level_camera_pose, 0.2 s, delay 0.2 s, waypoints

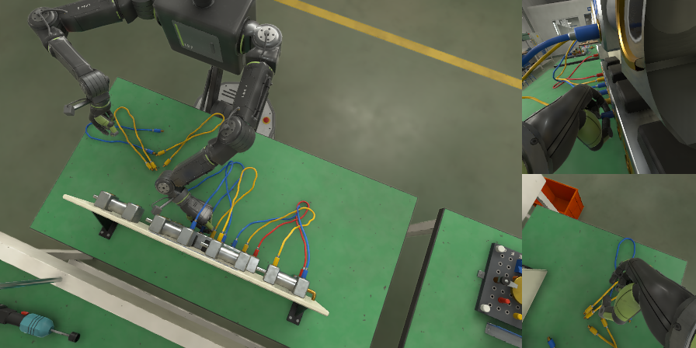R -520 1109 407, 33 76 -56, -77 56 31, 14, tips 17 26 107, 18 68 108, 6 44 74, -10 41 66, -21 39 59. L -206 1211 86, 6 83 -56, -92 26 28, 0, tips 11 -37 104, 18 -58 108, 7 -45 62, -10 -43 56, -22 -42 51. Base. Camera 2110, 0 97 24, 100 0 0
R370777352533576444423556531014t500500500i500500500m500500500r500500500l500500500 L449803272506583444408526528000t500500500i500500500m500500500r500500500l500500500 B500500500

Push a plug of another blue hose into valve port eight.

R370778351533576444424556531015 L448803271503583444409526534000t509480488i505524483l500500499
